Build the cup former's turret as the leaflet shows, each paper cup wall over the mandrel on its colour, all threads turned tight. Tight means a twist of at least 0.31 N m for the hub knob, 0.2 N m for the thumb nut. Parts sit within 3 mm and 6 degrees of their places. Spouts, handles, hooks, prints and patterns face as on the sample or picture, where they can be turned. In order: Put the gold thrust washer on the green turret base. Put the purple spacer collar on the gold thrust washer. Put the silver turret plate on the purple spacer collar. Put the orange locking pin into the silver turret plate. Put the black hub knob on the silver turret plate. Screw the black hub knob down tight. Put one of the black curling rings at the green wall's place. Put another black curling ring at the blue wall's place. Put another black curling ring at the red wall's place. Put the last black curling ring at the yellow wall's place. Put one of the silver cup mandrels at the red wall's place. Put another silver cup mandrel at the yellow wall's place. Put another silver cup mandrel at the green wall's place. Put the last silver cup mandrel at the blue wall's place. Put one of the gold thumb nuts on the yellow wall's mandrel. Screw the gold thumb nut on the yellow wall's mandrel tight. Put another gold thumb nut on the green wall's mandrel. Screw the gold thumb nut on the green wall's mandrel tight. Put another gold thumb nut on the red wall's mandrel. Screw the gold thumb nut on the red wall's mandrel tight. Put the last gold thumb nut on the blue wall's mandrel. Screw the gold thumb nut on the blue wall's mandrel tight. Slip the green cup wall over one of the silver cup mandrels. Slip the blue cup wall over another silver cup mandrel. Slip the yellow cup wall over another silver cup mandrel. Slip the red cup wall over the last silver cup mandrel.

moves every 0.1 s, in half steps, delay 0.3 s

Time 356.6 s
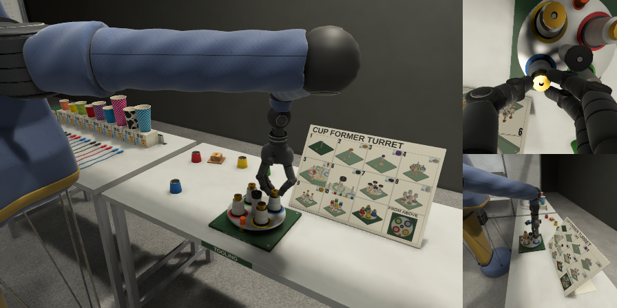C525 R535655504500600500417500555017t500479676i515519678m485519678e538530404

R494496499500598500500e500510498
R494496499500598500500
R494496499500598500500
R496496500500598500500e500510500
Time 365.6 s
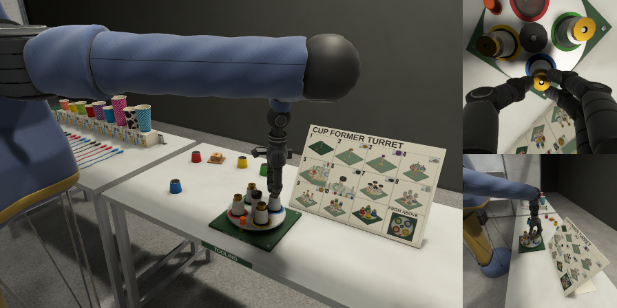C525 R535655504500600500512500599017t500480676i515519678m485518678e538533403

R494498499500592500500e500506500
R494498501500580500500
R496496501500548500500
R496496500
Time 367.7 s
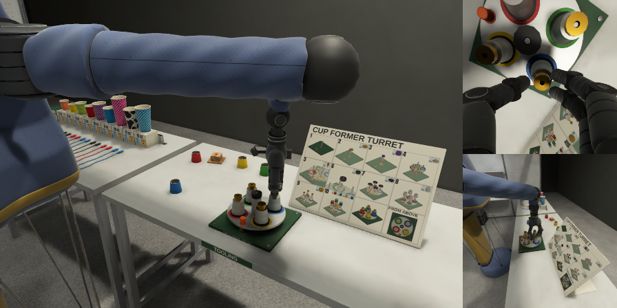C525 R534654504500600500508500600031t500473676i515526678m485526678e538533403

R500498500500400500500
R500496502500402500500
R498496504500402500500e501492508
R498496504500400498500
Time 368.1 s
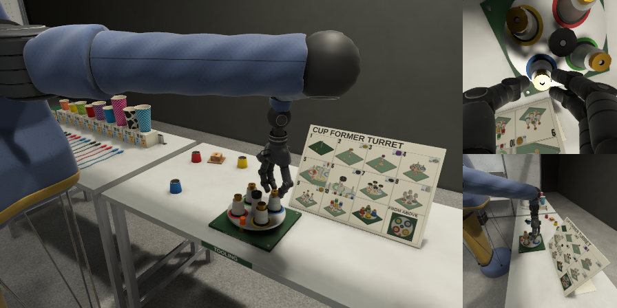C525 R535654504500600500440500580031t500473676i515526678m485526678e538531403

R498496504500400498500
R498496502500400500500e501490504
R498496502500400500500
R496496501500402500500
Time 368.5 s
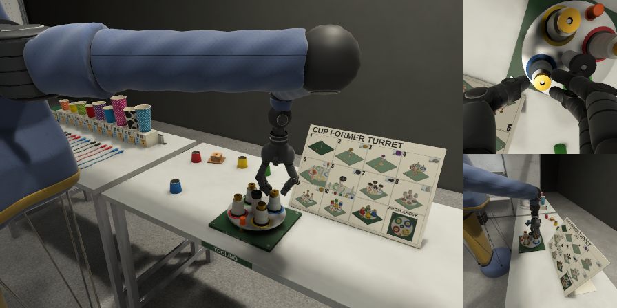C525 R535654504500600500402500519031t500473676i515526678m485526678e538529404

R494498501500402500500e501490504
R496496501500402498500
R496496501500400498500
R494498501500402500500
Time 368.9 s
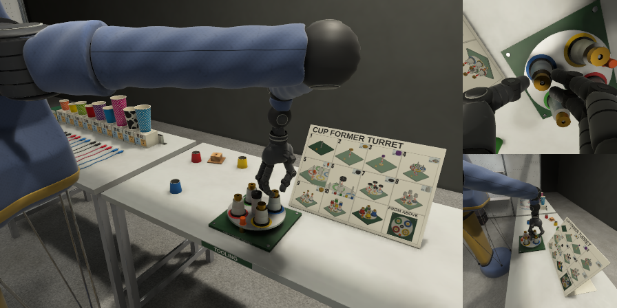C525 R535654505500600500414500449031t500473676i515526678m485526678e538527406

R494498499500402500500e499488506
R494498499500402500500
R494496499500400500500
R494496499500400500500
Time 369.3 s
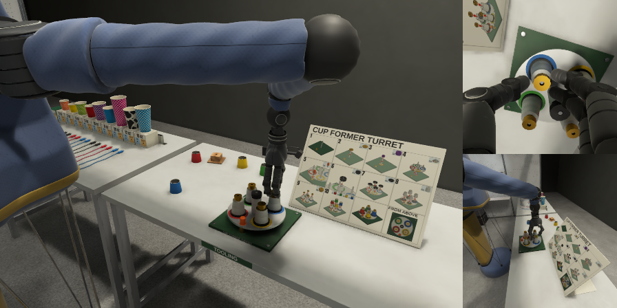C525 R535654505500600500470500405031t500473676i515526678m485526678e538525407

R494498497500400500500e500492504
R494498497500402500500
R496498498500402500500e499488506
R496498498500400500500
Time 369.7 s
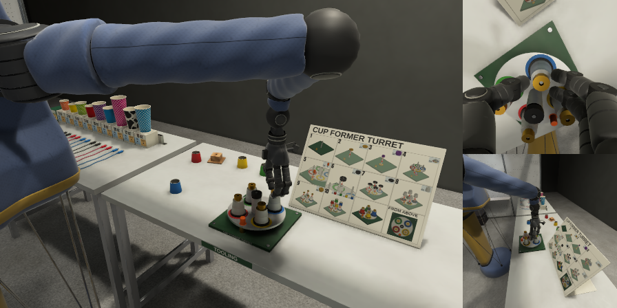C525 R534654505500600500541500409031t500473676i515526678m485526678e538523408

R496496498500416500500
R496496498500454500500
hold
hold
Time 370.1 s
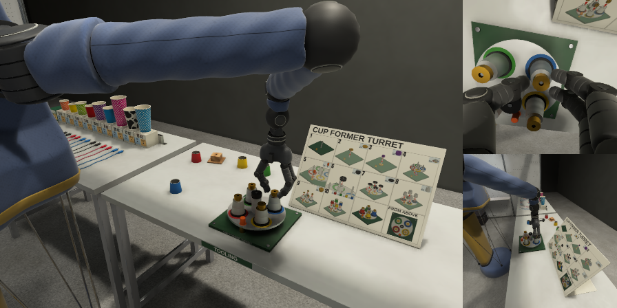C525 R534655505500600500592500460031t500473676i515526678m485526678e538520409

hold
Rt500504500i500495500m500496500
R498496500500502500500
R498496500500504500500t500504501i500495500m500496501
R496498500500506500500t500504501i500495500m500496501
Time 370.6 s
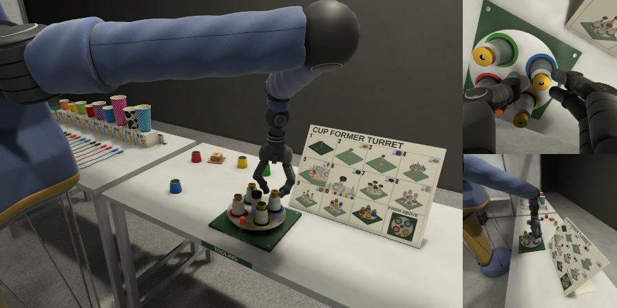C525 R534655505500600500598500479031t500473676i515526678m485526678e538519409

R496498500500514498500t500505500i500495500m500495500
R498496500500526498500t500506500i500499500m500494500
R498496502500554500500t500501499m500494499e501504504
R498498502500582500500t500512495i500490496m500491496
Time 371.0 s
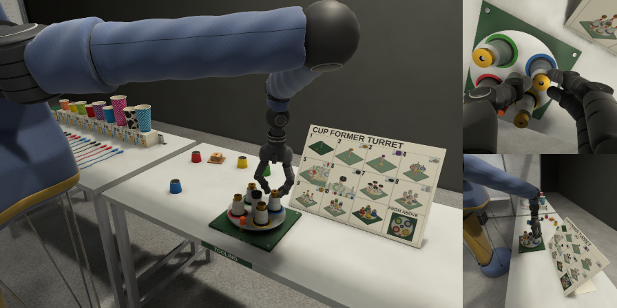C525 R534655505500600500597500476022t500477677i515521678m485522679e538520409

R500498504500594500500t500524489i500481492m500483492
R500496502500596500500t500532483i500475489m500476489e500514496
R500496502500598500500t500531484
R502496502500600498500m500478490
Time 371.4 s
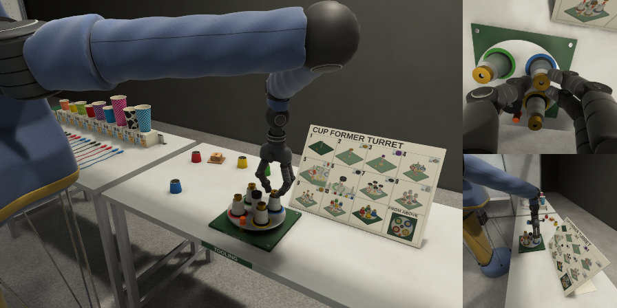C525 R534655505500600500581500442018t500479677i515520678m485519679e538520409

R502494502500598498500e501512494
R502494500502598500500
R504494500502598500500
R504494499500598500500e501508494
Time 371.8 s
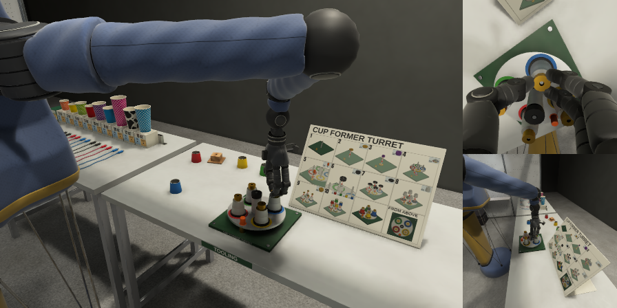C525 R534655505500600500524500403015t500481676i515518677m485517677e538523408

R504494499500598500500
R502496498500598498500
R502494498500598498500
R502494496500598500500
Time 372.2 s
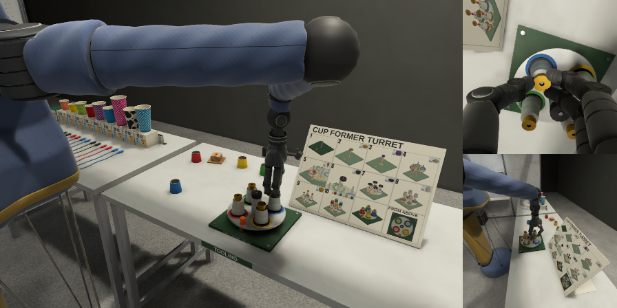C525 R535655505500600500453500412015t500481676i515518677m485517677e538526407

R502494496500598500500
R500494496500598498500
R500494496500598498500
R499496496500596500500
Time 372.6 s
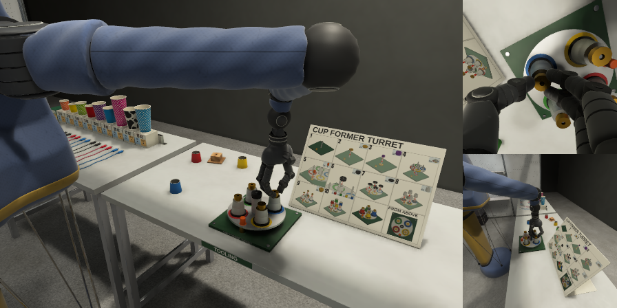C525 R535655505500600500406500465015t500481676i515519678m485518677e538529405

R499496496500594500500e502496500
R499496496500586500500
R497494496500576498500
R497494496498564498500
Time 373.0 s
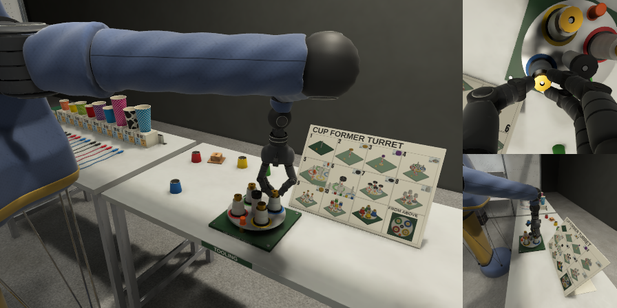C525 R535655504500600500406500535015t500481676i515519678m485518677e538532404

R497496496498556500500
R496496498500554500500e500502498
R496494498500554500500
R496494498500554500500
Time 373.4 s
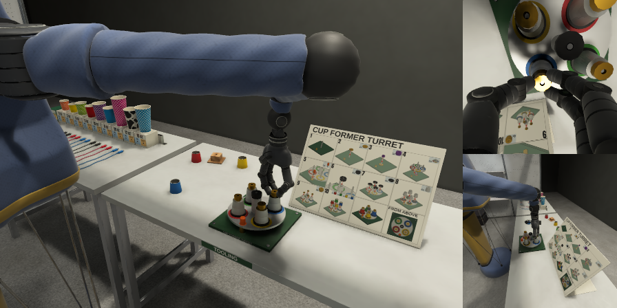C525 R535655504500600500440500580015t500481676i515519678m485518677e538532403

R496496498498554500500
R496494498498554500500e500500502
R496494498500554498500
R496496500500554498500
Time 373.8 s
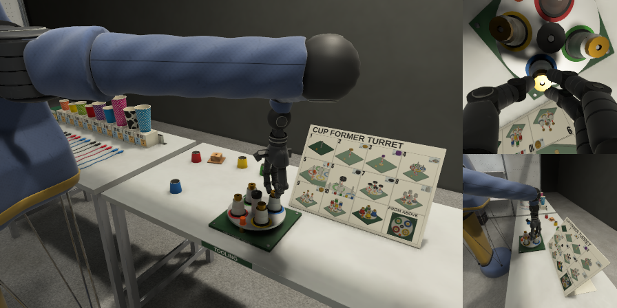C525 R535655504500600501476499597015t500481676i515519678m485518677e538533402

R496494498500546500500
R496494500500532500500
R496496500498522500500
R496494500498520500500
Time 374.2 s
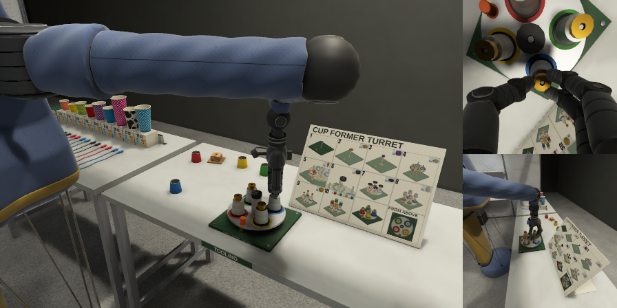C525 R534655504500600501515499599015t500481676i515519678m485518677e538533402

R498496500500494500500
hold
hold
hold
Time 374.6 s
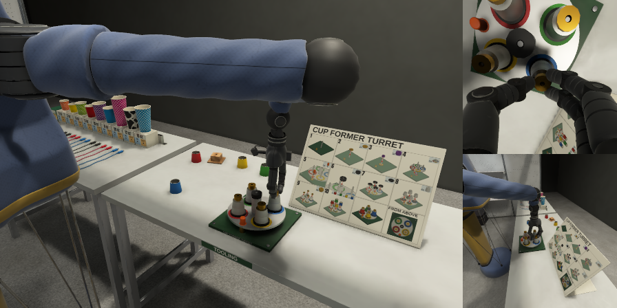C525 R534655504500600500533500594015t500481676i515518678m485518678e538534402

hold
R496496500500504500500
R496496500500508500500
R496496500500512500500
R496496500500516500500
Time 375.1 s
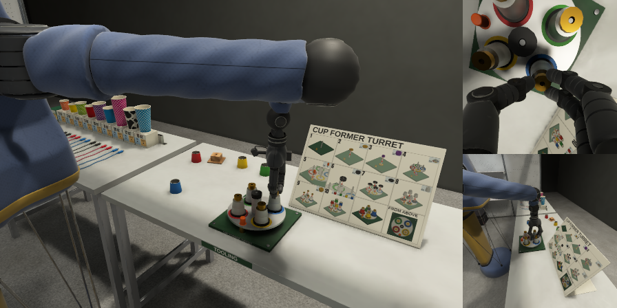C525 R534655504500600501527499596015t500481676i515519678m485518677e538534402

R496496500500516500500
R496496500500514500500
R498496500500510500500
R498496500
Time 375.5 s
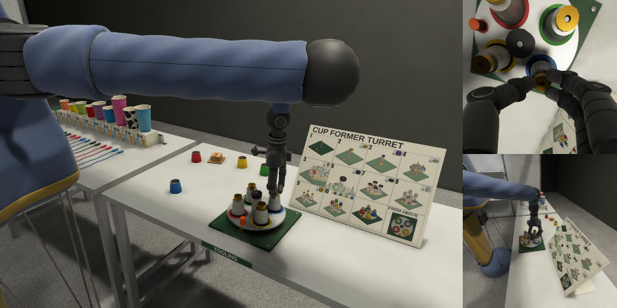C525 R534655504500600501534499594015t500481676i515518678m485518678e537535402

hold
hold
Rt500515494i500488496m500487496
Rt500501500i500499500m500499500
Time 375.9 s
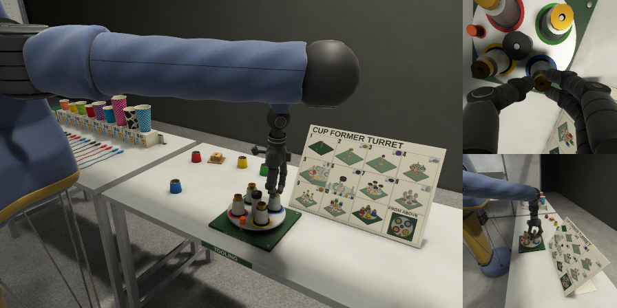C525 R534655504500600501539499592016t500481676i515518678m485519678e537535401

Rt500499500i500501500m500501500
Rt500498500i500503500m500502500
Rt500497499i500504499m500503499
Rt500492500i500509500m500507500
Rt500486500i500518500m500515500
Ri500519500m500513500
Ri500509500m500507500
Ri500501500
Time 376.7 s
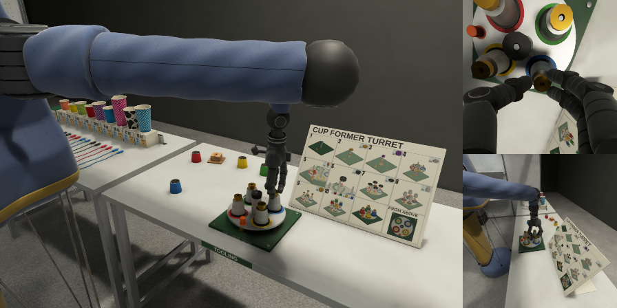C525 R534655504500600501540499592025t500476676i515522677m485524678e537535402

hold
hold
hold
hold
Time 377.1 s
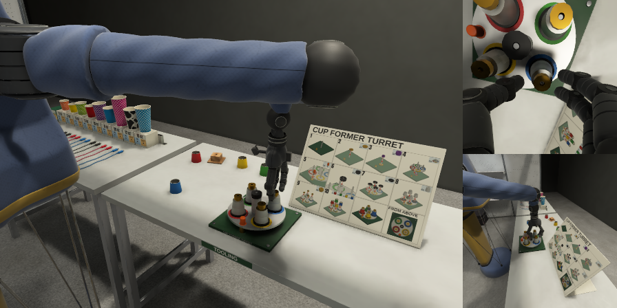C525 R534655504500600501540499592050t500464676i515536678m485535678e537535401

R496490500
R496480501
R497470512500496498500
R498460528498490498500
R497462552498482500500
R498470576500476500500
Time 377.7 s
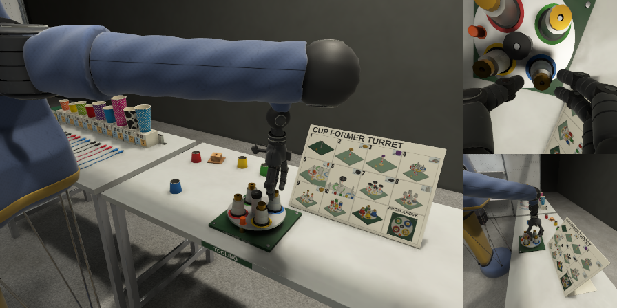C525 R534654504500600501540499592049t500464676i515535678m485535678e537535401

R499486591500470500500
R499500601500466500500
R499510603500464498500
R499512603500464498500
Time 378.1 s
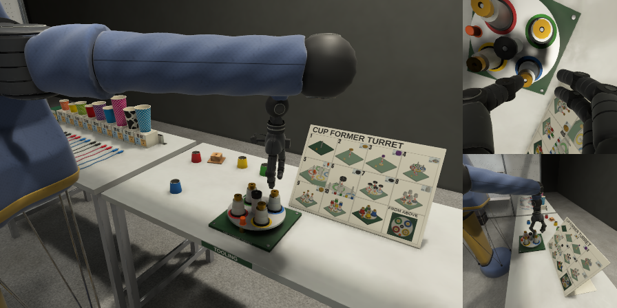C525 R534647514500600501529499596049t500464676i515535678m485535678e538533411

R497514604500464498500
R497516606500464498500e480458625
R499516605500464498500e476456624
R501510605502464498500e474486610
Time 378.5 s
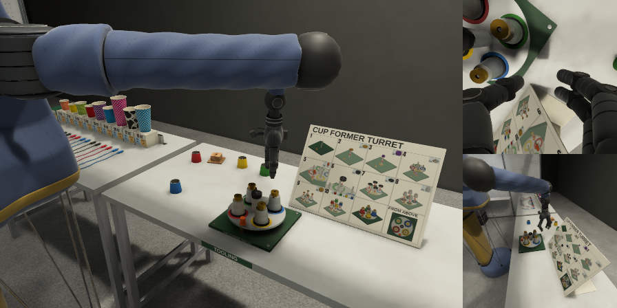C525 R535649536500600500503500600049t500464676i515535678m485535678e538534433

R497518600502464498500e469512603
R499516601502464498500
R499514603500464498500
R497520600500466498500
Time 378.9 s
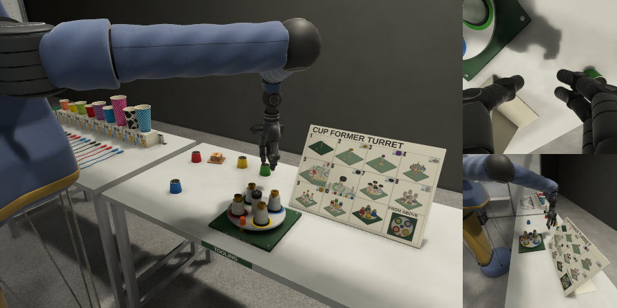C525 R535653559500600500476500597049t500464676i515535678m485535678e532528458

R496520592502468498500
R497522574502474498500
R497520552502482498500
R498518528500490498500
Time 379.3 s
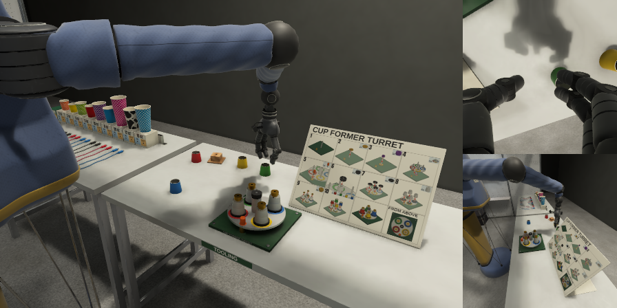C525 R535657581500600499452500588049t500464676i515535678m485535678e523531481

R499512510
hold
R498498500
R498496500502500500500
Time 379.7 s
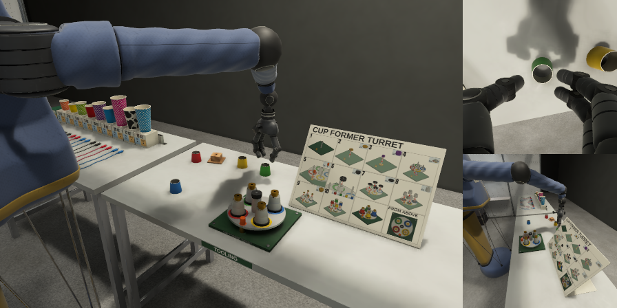C525 R536662593500600499439500580049t500464676i515535678m485535678e516534494

hold
hold
R496504498
R494514497
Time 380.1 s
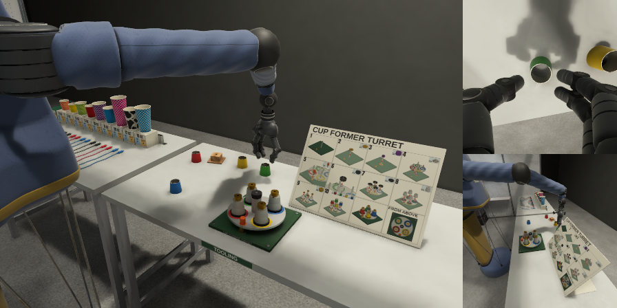C525 R536663594500600500439500579049t500464676i515535678m485535678e515535495

R494530497e488520515
R494538497500498500500
R494538499
R494530499
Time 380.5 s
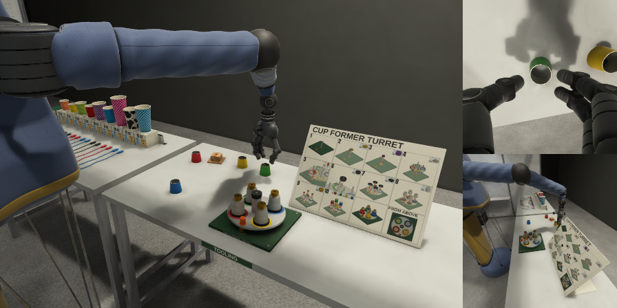C525 R535665594500600500439500579049t500464676i515535678m485535678e515536495

R496518500
R498506500
hold
R496498498
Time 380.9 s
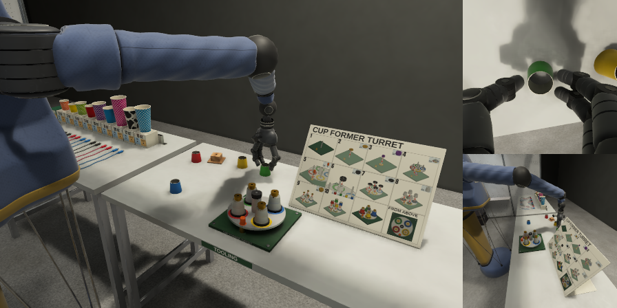C525 R535673593500600500438500579049t500464676i515535678m485535678e514540496

hold
hold
Rt500503500i500497500m500496500
Rt500504500i500496500m500495500
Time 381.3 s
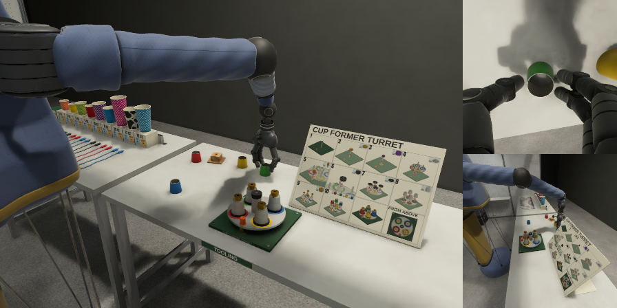C525 R535674593500600500438500579049t500464676i515535678m485535678e514541496

Rt500504500m500495500
Rt500504500i500496500m500495500
Rt500504500i500496500m500495500
Rt500504500m500495500
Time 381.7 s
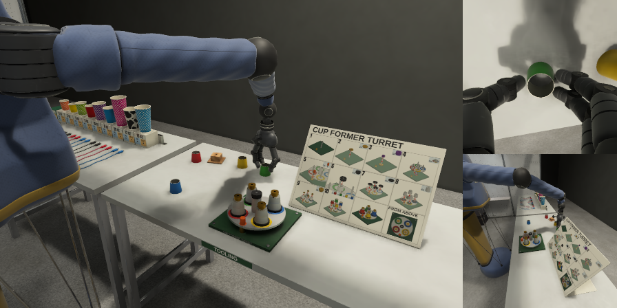C525 R535675593500600500438500579043t500467676i515532677m485532678e514541496

Rt500499501i500496501m500501500
Rt500501499i500500501m500499499
Rt500501499i500501500
R497490496t500503499i500500499m500497499
R494478487500498498500m500498500
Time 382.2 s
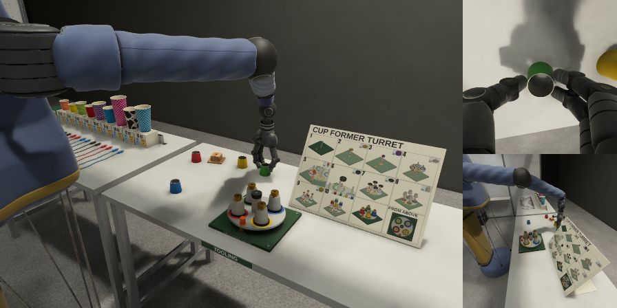C525 R535674593500600500438500579038t500469677i515529678m485529678e514541496

R492466471500494498500
R486458452500492500500
R481452429500488500500
R474452414498486502500
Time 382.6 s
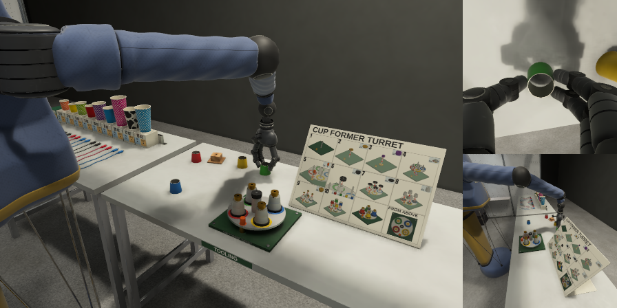C525 R534672592501600500438500578037t500470676i515529678m485528678e515540495

R475454406498484502500e538462420
R473456406498482502500e536462420
R473456406500482502500e531468417
R472456406500482502500e529468415
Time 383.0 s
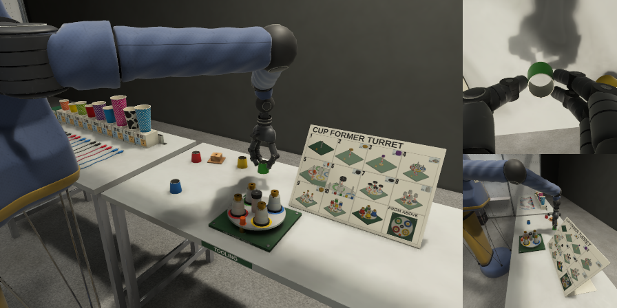C525 R531663576501600500431500572037t500470676i515529678m485528678e524532480

R472456404498484502500e525472416
R472456404498484502500
R473456406498482502500
R474458404498482500500t500501500
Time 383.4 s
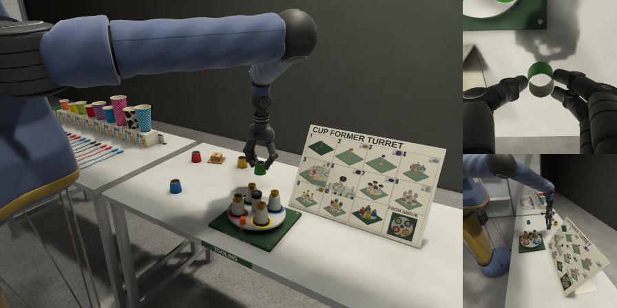C525 R525654556501600501422500562036t500470676i515529678m485528678e532523460

R474458404498482500500e513482411
R473462406498484502500m500498500e509482414
R478472421498486502500e505488428
R480484433498488502500
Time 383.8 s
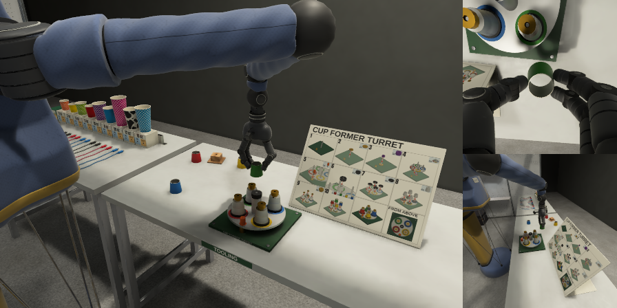C525 R520645536501600501415500552036t500470676i515529678m485528678e536519440

R487492458498492502500
R491500475
hold
R497498496498500500500
